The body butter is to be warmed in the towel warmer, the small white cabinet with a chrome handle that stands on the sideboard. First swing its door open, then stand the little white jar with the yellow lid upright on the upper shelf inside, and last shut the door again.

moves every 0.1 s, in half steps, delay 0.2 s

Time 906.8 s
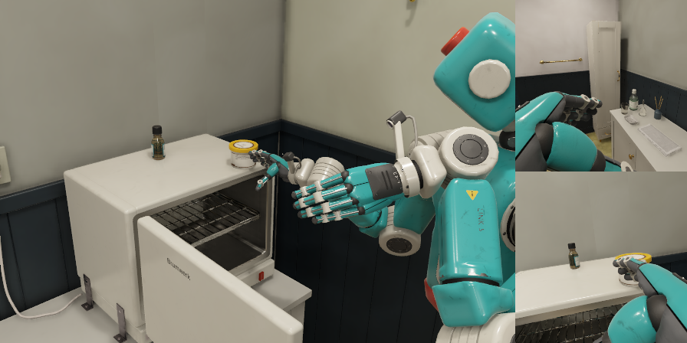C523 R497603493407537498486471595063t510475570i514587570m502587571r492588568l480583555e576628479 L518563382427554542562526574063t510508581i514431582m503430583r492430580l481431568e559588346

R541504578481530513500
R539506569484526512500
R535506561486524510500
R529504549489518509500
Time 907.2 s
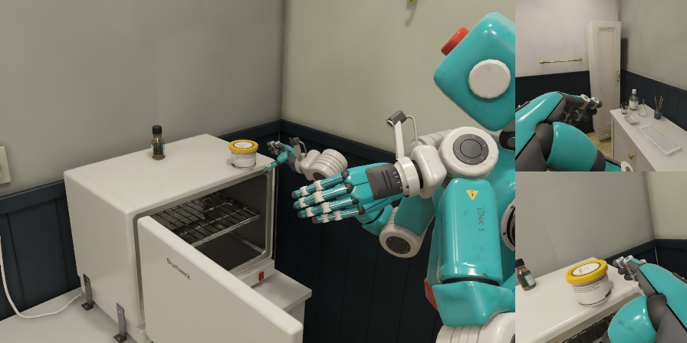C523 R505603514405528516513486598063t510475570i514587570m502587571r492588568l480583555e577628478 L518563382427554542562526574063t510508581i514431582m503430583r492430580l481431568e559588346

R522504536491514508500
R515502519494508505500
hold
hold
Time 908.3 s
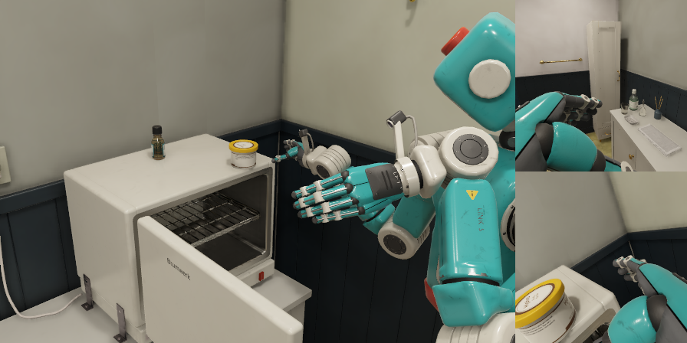C523 R512604526407523528528497596063t510475570i514587570m502587571r492588569l480583555e577629477 L518563382427554542562526574063t510508581i514431582m503430583r492430580l481431568e559588346

R475502507t500505505i500487509m500489509r500488509l502490510e478494510
R448506513t500511509e456488514
R434508517i500490507m500489508r500489508l501496504e444486512
R436508518t500508504i500495502r500495503l500497502e443482508
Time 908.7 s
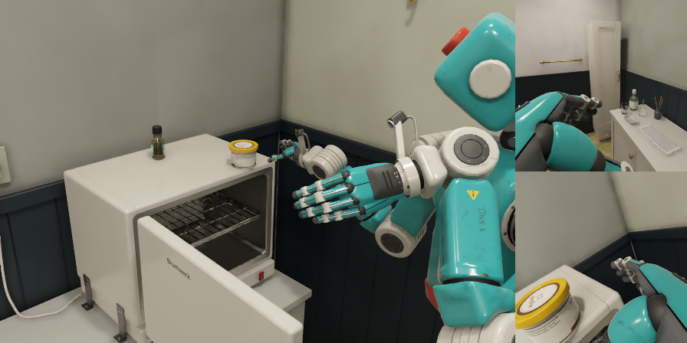C523 R510604526407523528528497596063t510476571i514585572m502586572r492586570l480581557e575628478 L518563382427554542562526574063t510508581i514431582m503430583r492430580l481431568e559588346

R449506516t500504502i500497501m500498500e452484506
R465504510t500501501i500499501m500499501l499500500e465486504
R482500505t500501500m500499500
hold
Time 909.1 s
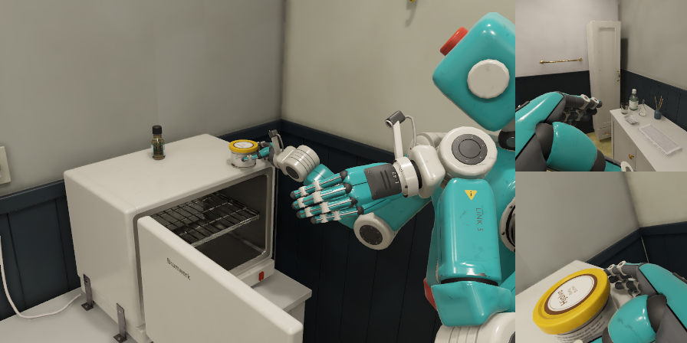C523 R495606531407523528528497596063t510487579i514573579m502575580r492575578l482571566e565625480 L518563382427554542562526574063t510508581i514431582m503430583r492430580l481431568e559588346

Rl500502499
hold
Rt500502502i500493503m500496503r500494502l501494504
Rt500503502l501493505
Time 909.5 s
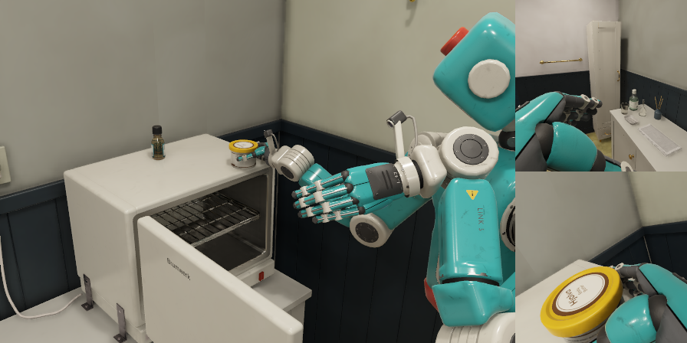C523 R494606531407523528528497596063t510488579i514574580m502574580r492575578l481573564e562624481 L518563382427554542562526574063t510508581i514431582m503430583r492430580l481431568e559588346

Rt500504502i500493502m500495502r500495502
Rt500506502i500501500m500494500r500496501l500497502
Rm500495500r500494500l500497502
Rt500499500i500503499m500495500r500495500
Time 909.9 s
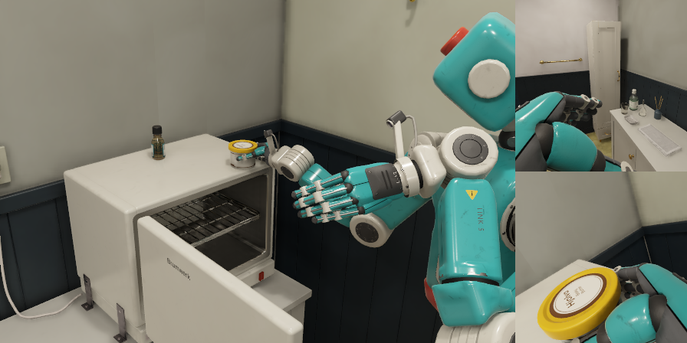C523 R494606531407523528528497596063t510491581i514567583m502569583r492569580l482567569e562624481 L518563382427554542562526574063t510508581i514431582m503430583r492430580l481431568e559588346

Rm500495500r500496500l500496502
Rm500495500r500495500
Ri500501500m500495500r500495500l500497501
Rm500498500r500495500l500496501
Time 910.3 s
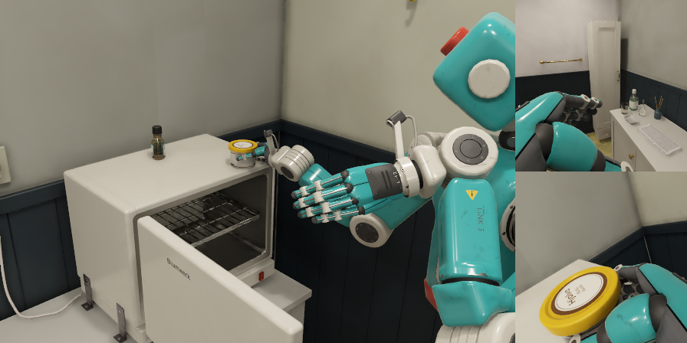C523 R493606531407523528528497596063t510491581i514570582m502563583r492563580l482563571e562624481 L518563382427554542562526574063t510508581i514431582m503430583r492430580l481431568e559588346

Rt500509503i500497501r500501500l500501500
Rt500519504i499492502m500498500
Rt500524503i499489502m500495499r501500500
Rt500519502m500491499r500494500
R505496497t500518502i501493502m500487499l500498501
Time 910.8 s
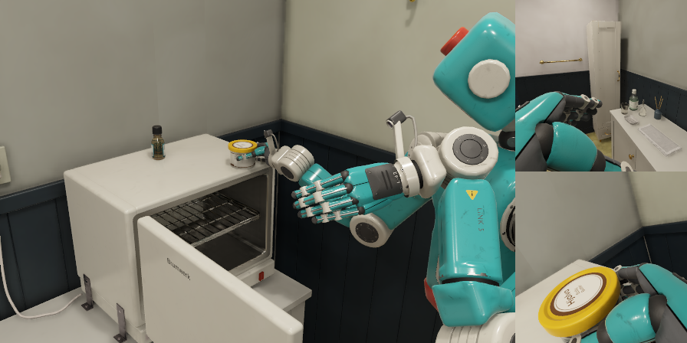C523 R493606531407523528528497596063t510492581i514569582m502562583r492561580l482561571e562624481 L518563382427554542562526574063t510508581i514431582m503430583r492430580l481431568e559588346

R511486491r500492500
R516474482
R528476465500498500500t500520502m501490499
R537486447500496500500
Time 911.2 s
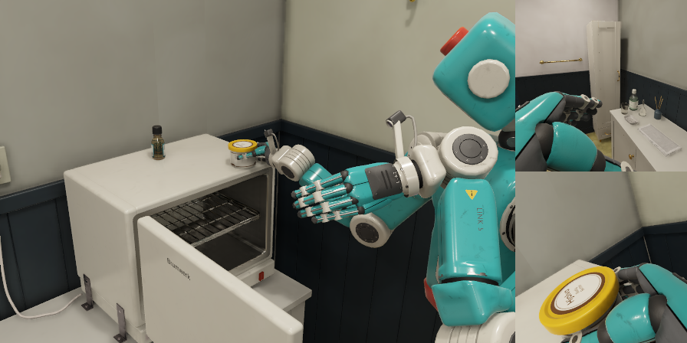C523 R494605531407523528528497596058t510495582i513564584m502561583r491561580l482561571e563624481 L518563382427554542562526574063t510508581i514431582m503430583r492430580l481431568e559588346

R546492433500494500500e538524472
R551502424500494500500e546526466
R543526423500490500500e555526458
R528552431500488500500t499520502i500496501e566518470
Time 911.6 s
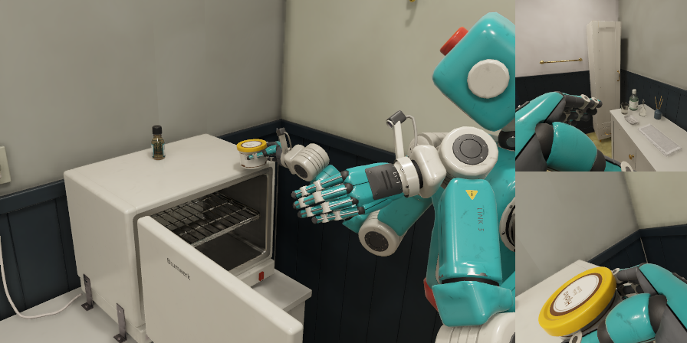C523 R501602520406523526526497597058t510495582i514564584m502561583r492561580l482560572e568627477 L518563382427554542562526574063t510508581i514431582m503430583r492430580l481431568e559588346

R505574449500486500500e565504493
R489590467499484502500e550496507
R481596480500484500500e529496507
R478594483500486500500e511500499
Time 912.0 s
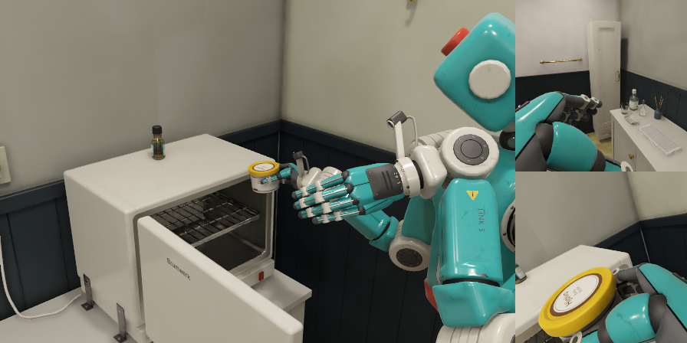C523 R506612506405523518518497598058t509495582i514564584m502561583r492561580l482560572e581631471 L518563381427554542562526574063t510508581i514431582m503430583r492430580l481431568e559588346

R476582490500488500500e490504493
R472568502500490500500e476504490
R471544518
R473520525t501519502
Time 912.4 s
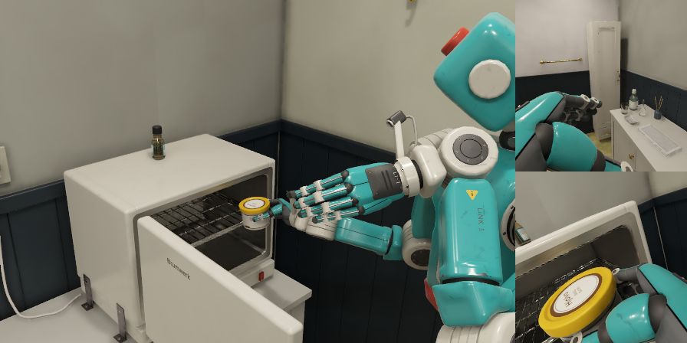C523 R501632503403523508508497600058t509495582i514564584m502561583r492561580l482560572e585631471 L518563382427554542562526574063t510508581i514431582m503430583r492430580l481431568e559589346

R484506518
R496500507
hold
hold
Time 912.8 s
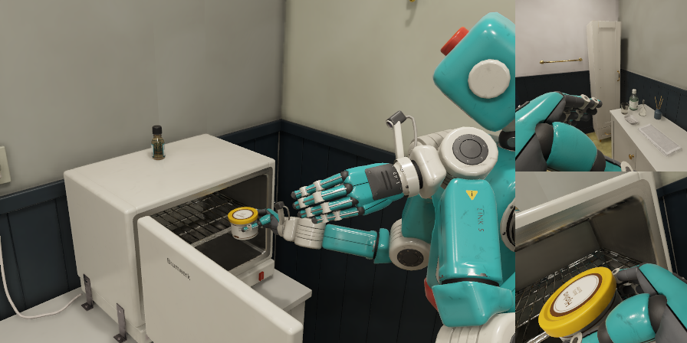C523 R495638506403523506506497600058t509495582i514564584m502561583r492561580l482560572e579631471 L518563382427554542562526574063t510508581i514431582m503430583r492430580l481431568e559588346

hold
Ri501497500r500493501
R495498509499500502500
R480500525501500504500
R465502539501500504500r500495500
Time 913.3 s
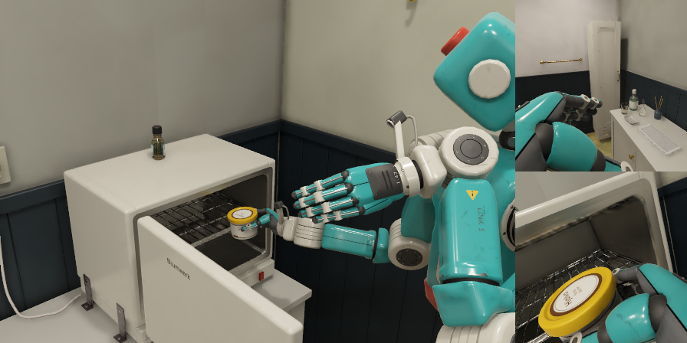C523 R495639507403523506506497600058t510495582i514564584m502561583r491560580l482560572e579631471 L518563382427554542562526574063t510508581i514431582m503430583r492430580l481431568e559588346

R453502550500500506500e427488500
R451500556500500506500e412482487
R456500553502502507500
R464502548501502504500
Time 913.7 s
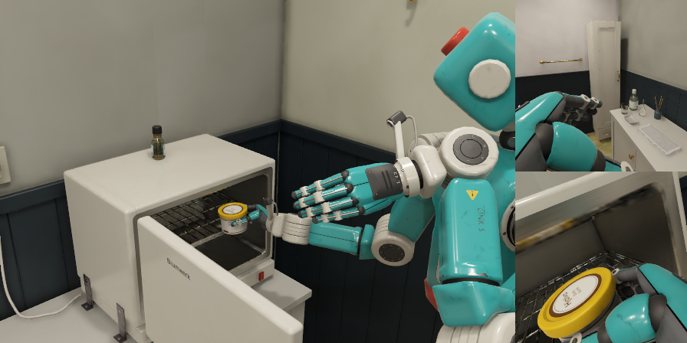C523 R489639513402521506506497600058t510494582i514564584m502560583r491560581l482560572e569629473 L518563382427554542562526574063t510508581i514431582m503430583r492430580l481431568e559588346

R468508534497498501500
R475510521497496503500
R486510512
R494504505
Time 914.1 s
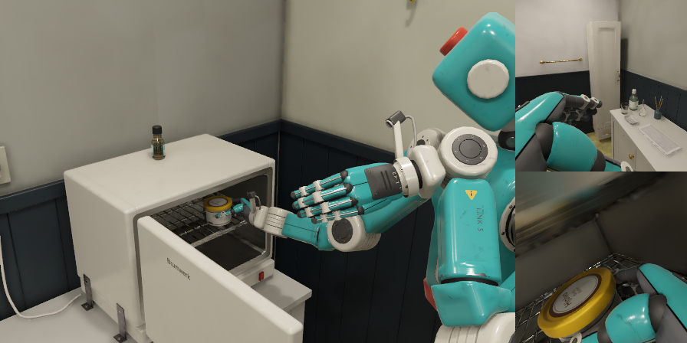C523 R479640525402517507506497600058t510494582i514564584m502560583r491560581l482560572e548621469 L518563382427554542562526574063t510508581i514431582m503430583r492430580l481431568e559588346

R501500498499502502500
hold
R504498495500500500500
R505498497i500498500m499491500r500495500
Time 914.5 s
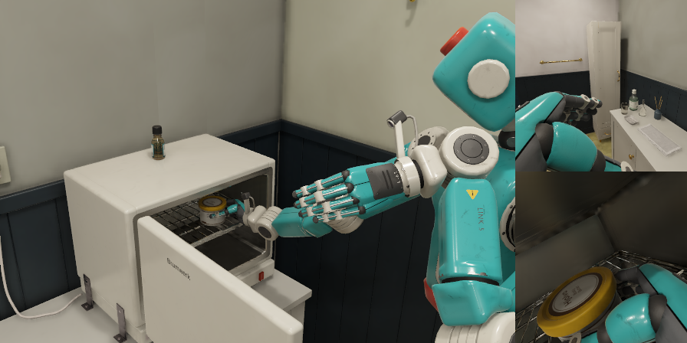C523 R476642527401514506506498600058t510494582i514564584m503561583r492560581l482560572e543613476 L518563382427554542562526574063t510508581i514431582m503430583r492430580l481431568e559588346

hold
Rt500511502i500499500m500495500r500497500
R507498498t500502500i500499500m501499499r500499500
Rt500498499i500501500m501502500r500502500l500502499
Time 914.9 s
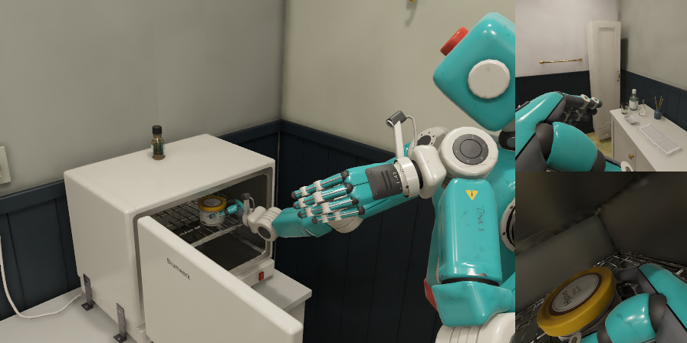C523 R476642527401514506506498600058t510494582i514564584m502561583r492560581l482560572e543613476 L518563382427554542562526574063t510508581i514431582m503430583r492430580l481431568e559588346

R508498496t500497498i500504499m500504500r500504500l500504499
R514498496t499494497i500510496m500511499r500511499l499507497
R527498494t498487493i500520488m500523489r500524489l496523481
R539496489501500498500t499485490i499517490l496523479
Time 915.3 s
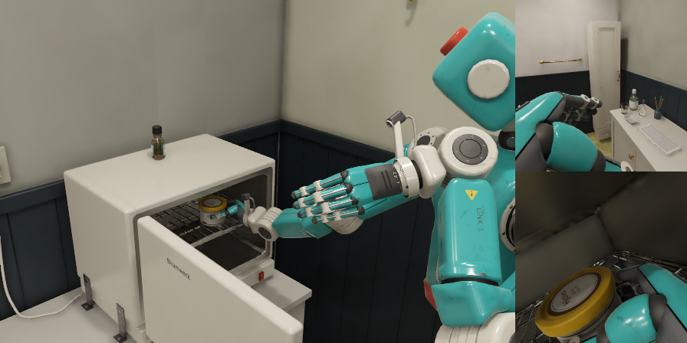C523 R476642527401515506506498600062t511492581i514565584m503563583r492562581l483561571e543614475 L518563382427554542562526574063t510508581i514431582m503430583r492430580l481431568e559588346

R551492484t500490492i500513490r500513492l497517480
R561486479501502503500t501495495m500507495r500506495l498508487
R562484463t500498498i500503497l500503495
R558488449t500499499l501499502
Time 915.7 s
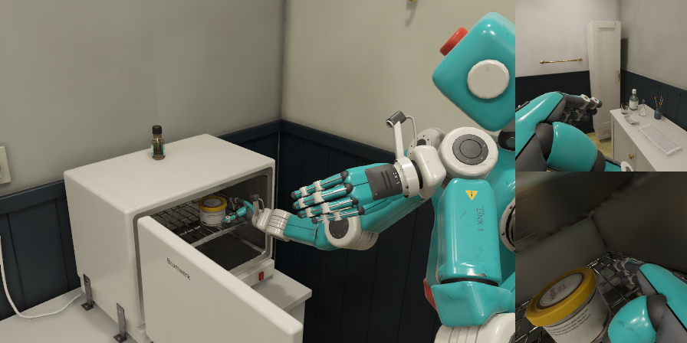C523 R483642526402516506506497600063t510477572i514584573m503584573r492585571l479584552e551623469 L518563382427554542562526574063t510508581i514431582m503430583r492430580l481431568e559588346

R550496446496498501500l501497505
R538492459
R520494477500498500500
R509496492
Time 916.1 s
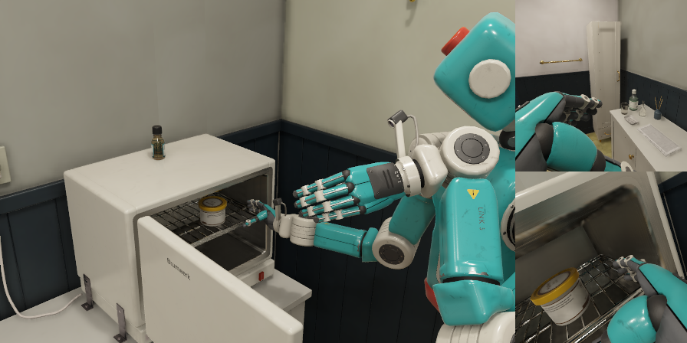C523 R494640517401515507506498600063t510475570i514587570m503588571r492588568l479585551e573631471 L518563382427554542562526574063t510508581i514431582m503430583r492430580l481431568e559588346

hold
hold
hold
R517488478503498499500
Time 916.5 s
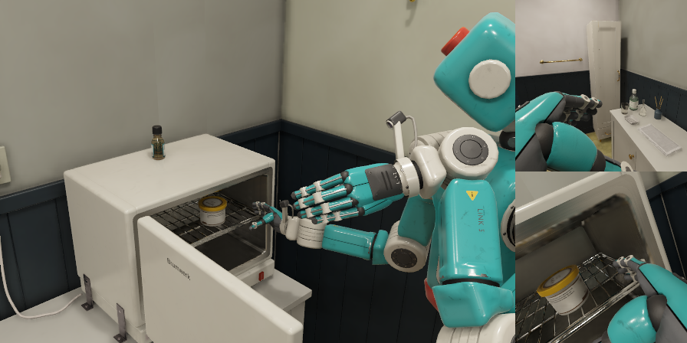C523 R497640514401515506506498600063t510475570i514587570m503588571r492588568l479584554e577631470 L518563381427554542562526574063t510508581i514431582m503430583r492430580l481431568e559588346

R526474456505496497500
R513464439513490493500
R488462431521482488500
R472462428524478484500
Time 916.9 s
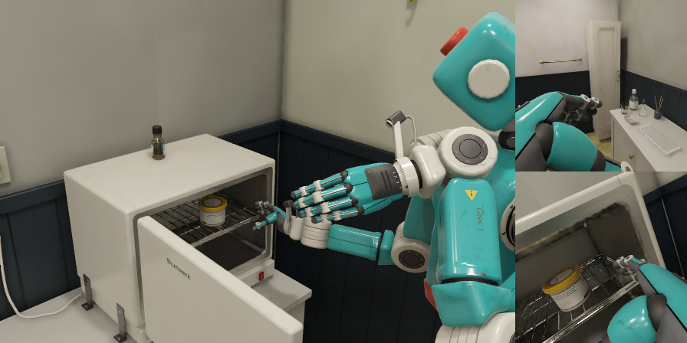C523 R499637510401516505504496600063t510475570i514587570m503588571r492588568l479584554e582631470 L518563382427554542562526574063t510508581i514431582m503430583r492430580l481431568e559588346

R465462431524476482500
R463462430524474482500
R465462431526474483500
R465462431526476483500e456484533
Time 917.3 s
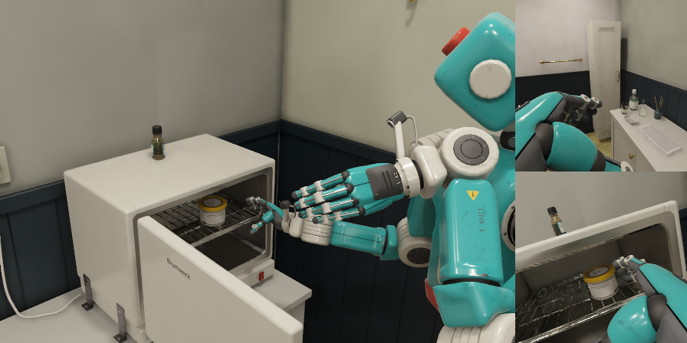C523 R494630495404527494489481597063t510475570i514587570m503588571r492588568l479584554e583630474 L518563381427554542562526574063t510508581i514431582m503430583r492430580l481431568e559588346

R466462429526476483500e447482530
R464464428526476483500e440480523
R463462430524476482500
R465462431524474482500
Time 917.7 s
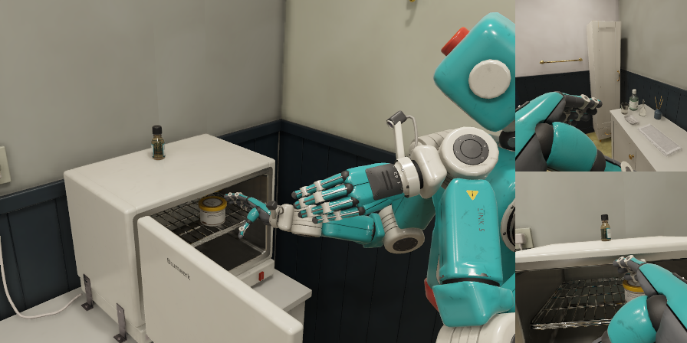C523 R486623479410541484468466588063t510475570i514587570m503588571r492588568l479583554e574627481 L518563382427554542562526574063t510508581i514431582m503430583r492430580l481431568e559588346

R466462429526474483500
R466462429526476485500
R464462426524476484500
R461462417524476482500
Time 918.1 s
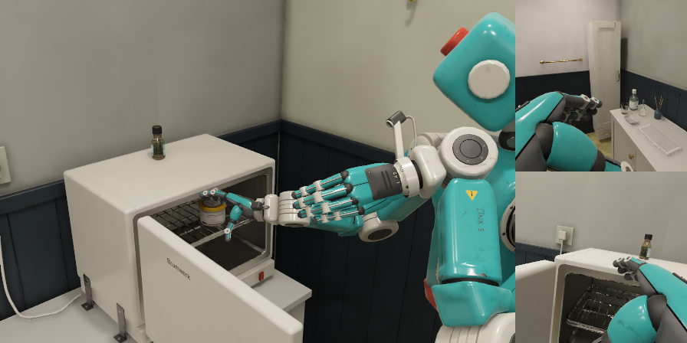C523 R478616464420556477448456573063t510475570i514587570m503588571r492588568l479583554e561622483 L518563382427554542562526574063t510508581i514431582m503430583r492430580l481431568e559588346

R457462407524476484500
R460466400521480488500
R461472396516484488500
R464480395513486491500
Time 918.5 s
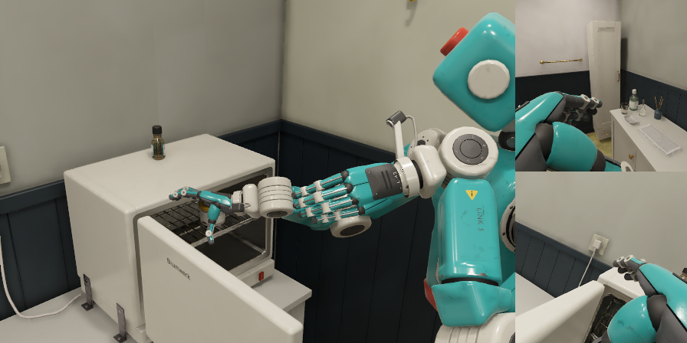C523 R469609447432570476431452555063t510475570i514587570m503588571r492588568l479583554e545616475 L518563382427554542562526574063t510508581i514431582m503430583r492430580l481431568e559588346

R468494402511488493500
R480528435508492496500
R496558474e502504480
R515554505
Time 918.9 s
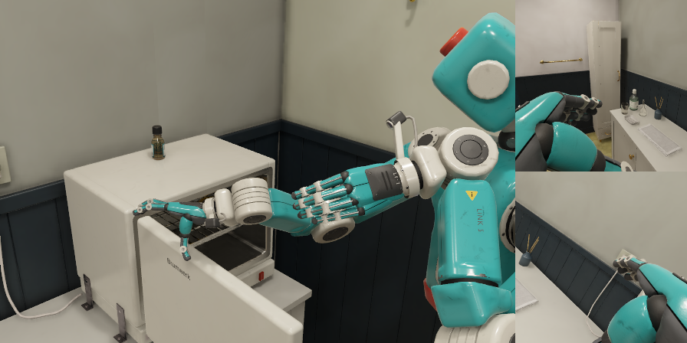C523 R461605425440577477423452542063t510475570i514587570m503588571r492588568l479583554e534609458 L518563381427554542562526574063t510508581i514431582m503430583r492430580l481431568e559588346

R526530523500500500500
R532510527502500501500
R532502525504500499500
R537498530506500500500
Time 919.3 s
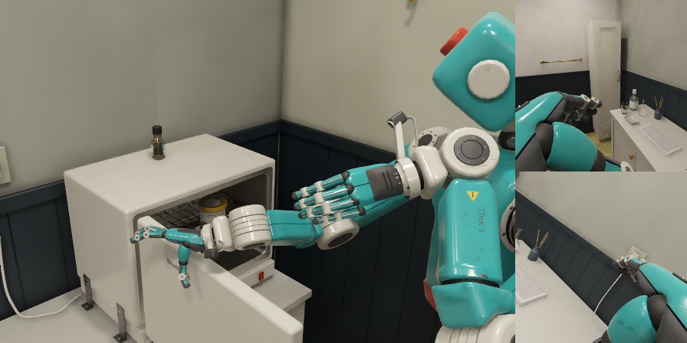C523 R462615423441578478422452540063t510475570i514587570m503588571r492588568l479583554e537612458 L518563381427554542562526574063t510508581i514431582m503430583r492430580l481431568e559588346

R543498538509500499500
R550498549511500499500
R551496560511500499500
R548496567513500500500
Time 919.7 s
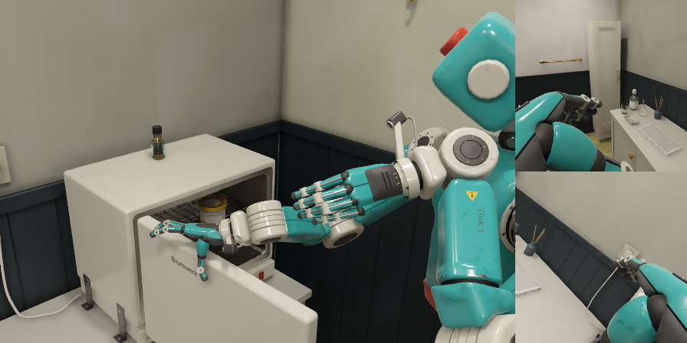C523 R468615428441579481422451538063t511476570i514587570m503588571r492588568l479583554e541615465 L518563381427554542562526574063t510508581i514431582m503430583r492430580l481431568e559588346

R543498570513500500500e531490570
R536498572513498500500
R531498575513500500500
R524496577513500500500
